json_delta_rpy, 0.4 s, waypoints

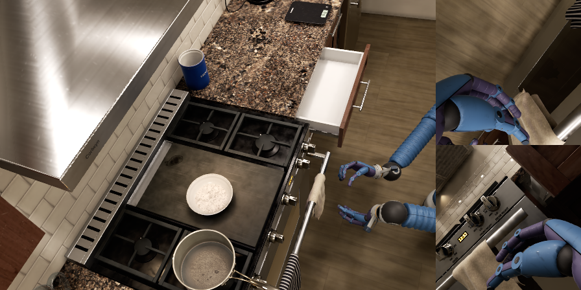R 794 -204 707, 93 35 15, 30 -92 27, 24, tips 15 22 145, 23 60 142, 6 61 142, -10 63 138. L 913 -60 780, 51 -82 -24, 18 -17 97, 20, tips 15 -24 145, 23 -59 142, 6 -60 142, -10 -60 138. Camera 1418 565 2310, -9 -61 -79, -92 36 -17

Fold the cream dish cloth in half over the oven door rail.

{"right": {"position": {"x": 20.5, "y": -8.0, "z": 6.0}, "rotation": {"roll": 13.5, "pitch": 4.4, "yaw": 1.3}, "grip": 0.22, "thumb": {"thumb_x": -0.1, "thumb_y": 0.4, "thumb_z": 0.0}, "index": {"index_x": 0.0, "index_y": 1.1, "index_z": 0.5}, "ring": {"ring_x": 0.0, "ring_y": -0.1, "ring_z": 0.0}}, "left": {"position": {"x": 12.2, "y": -29.8, "z": 16.8}, "rotation": {"roll": 1.8, "pitch": 2.0, "yaw": -1.1}, "grip": 0.15, "thumb": {"thumb_x": 0.0, "thumb_y": -2.5, "thumb_z": 0.0}, "index": {"index_x": -0.5, "index_y": 2.8, "index_z": -0.4}, "middle": {"middle_x": 0.0, "middle_y": 0.5, "middle_z": 0.0}, "ring": {"ring_x": 0.0, "ring_y": 3.7, "ring_z": 0.0}}}
